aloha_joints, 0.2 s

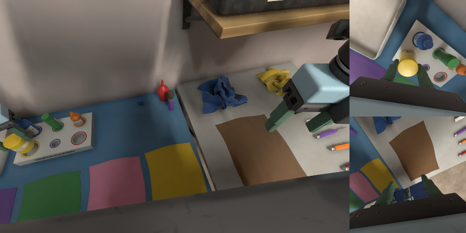R joints 131 64 -73 142 114 -102 89, 314 -250 232, 2 0 -100, -15 -99 0, 70. L joints 108 76 -85 108 -95 86 -120, 451 429 65, -1 1 -100, 46 -89 -1, 47. Torso joints 369. Base. Head -8 56. Camera 198 -10 478, 55 -8 -83, -14 -99 0
[1.894, 1.323, -1.482, 1.892, -1.651, 1.502, -2.092, 0.43, 2.288, 1.122, -1.273, 2.472, 1.989, -1.785, 1.555, 0.64, 0.369, 0.000, 0.000, 0.000, -0.139, 0.976]

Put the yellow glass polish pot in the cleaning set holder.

[1.878, 1.321, -1.488, 1.887, -1.663, 1.484, -2.095, 0.38, 2.288, 1.122, -1.274, 2.472, 1.989, -1.785, 1.555, 0.64, 0.369, 0.000, 0.000, 0.000, -0.140, 0.975]
